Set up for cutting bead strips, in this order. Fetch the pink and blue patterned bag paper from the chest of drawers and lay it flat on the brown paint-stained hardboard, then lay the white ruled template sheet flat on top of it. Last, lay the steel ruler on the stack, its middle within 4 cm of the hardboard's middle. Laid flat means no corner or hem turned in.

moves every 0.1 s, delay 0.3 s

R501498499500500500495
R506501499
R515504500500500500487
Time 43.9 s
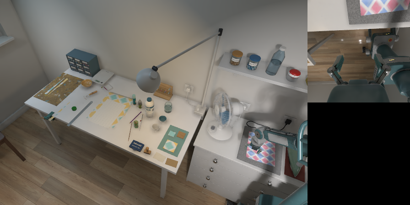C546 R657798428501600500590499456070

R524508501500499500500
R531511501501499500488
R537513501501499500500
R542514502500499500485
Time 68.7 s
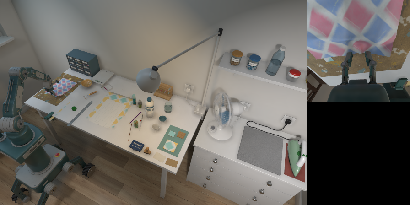C546 R251843614500600500584500446031

R529465479500499500497
R538478473
R543489470499499500500
R545496469499499500500
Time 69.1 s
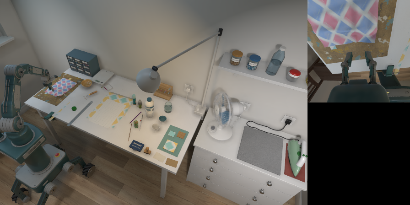C546 R255828611500600500584500446031

R545498468500499500500
R545498468500499500500
R545498468500498500500
R545498469500498499497
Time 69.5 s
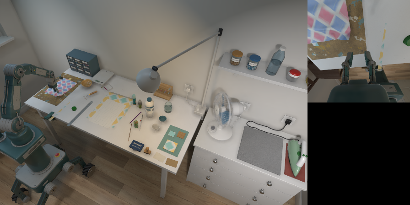C546 R275822597499600500585500447028

R545498468
R545498469
R544498468500499500500
R545498468
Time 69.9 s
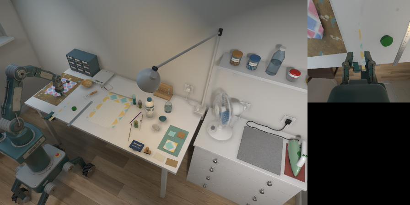C546 R294822583499600500586501449025

R545498468499499499500
R545499468499498499500
R545499468500498500497
R544498469
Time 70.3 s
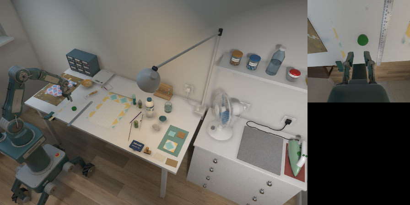C546 R313822569499600500587501450025

R545498469500499499500
R545498469
R544499469
R545498468500499500500
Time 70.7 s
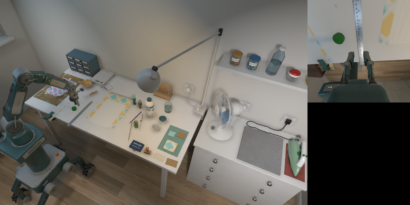C546 R333821555499600500588501452022

R545498468499498500497
R544498469
R544499469500499499500
R544501469500499499500
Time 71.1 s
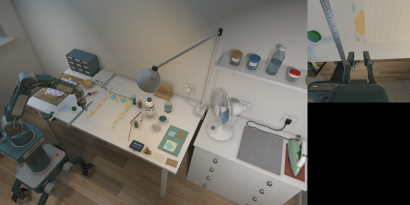C546 R352821542499600500589501454022

R542505470500499499500
R533516476
R524527482
R512530491
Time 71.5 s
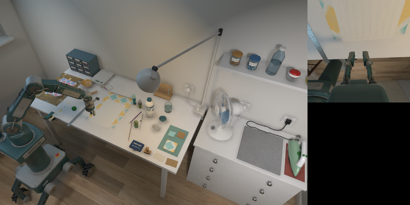C546 R372822528499600500589501455019

R502525497
R498515500
hold
R499498500500499500500
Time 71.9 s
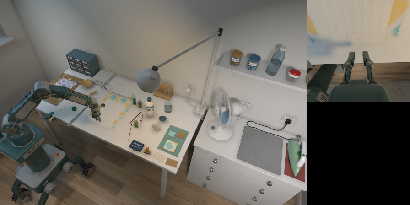C546 R381832521499600500590501455019

hold
hold
hold
hold
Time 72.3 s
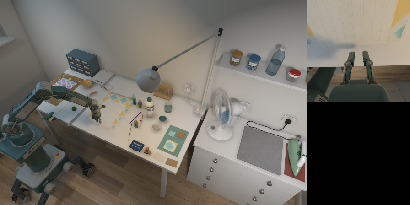C546 R381836521499600500590501456019

R498498501
hold
R498498500
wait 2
R499499500
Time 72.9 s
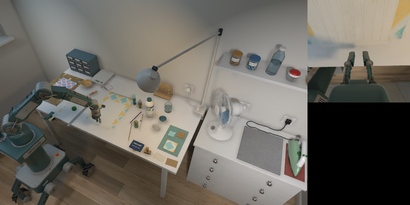C546 R380836522499600500590500456019

R500504499
R501510499
R502513499500500499500
R503514499
R503513499500499499500
R501512499
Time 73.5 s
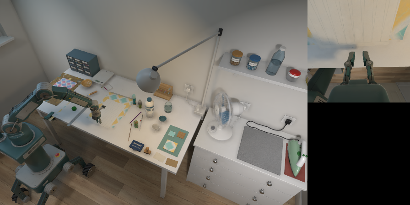C546 R381839522499600500590501456019

R499510499
R499507499
R499504499
R499502499500500500497
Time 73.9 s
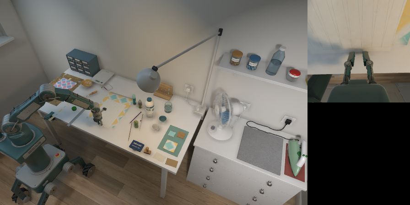C546 R382845521500600500590500457019

hold
R499501500
hold
hold
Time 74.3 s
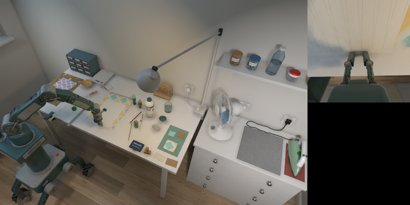C546 R382847521500600500590500457019

R498500499
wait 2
R499501499500500500493
hold
R499500499
hold
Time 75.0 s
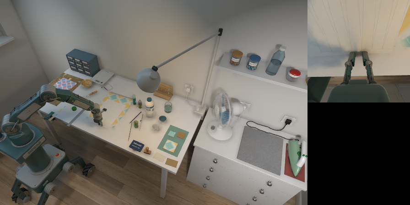C546 R382847521501600500590500457016

R498500499500500500497
R498501499
R499500499500501500495
hold
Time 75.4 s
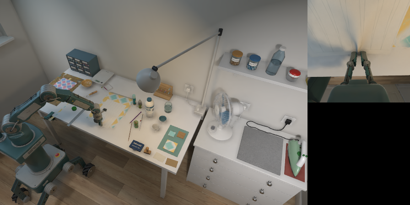C546 R382847521501600500590500457009

R499501500499500500500
hold
hold
R498500499
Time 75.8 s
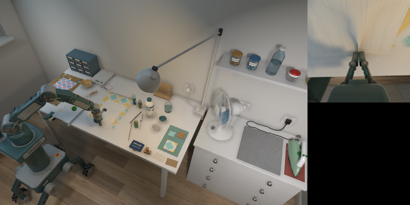C546 R382847521501600500590500457001

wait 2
R499490500
R500478502
R500467503
R501459504501500501500
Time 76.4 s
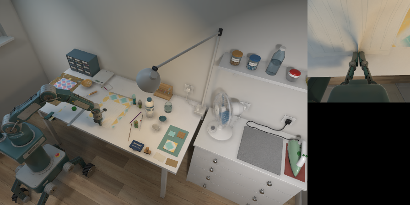C546 R382847521501600500590499457001

R502454507
R504452510
R505452513
R506452514
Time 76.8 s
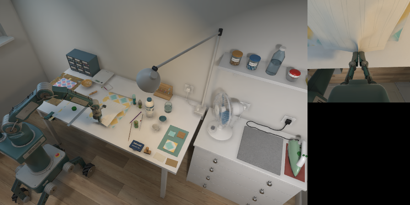C546 R383835522500600500590500457001

R506453517
R505453519
R504454521
R502455522
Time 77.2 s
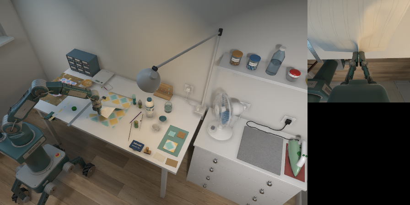C546 R385814528500600500590500457001

R498459523
R495462523
R495468521500499500500
R495475516
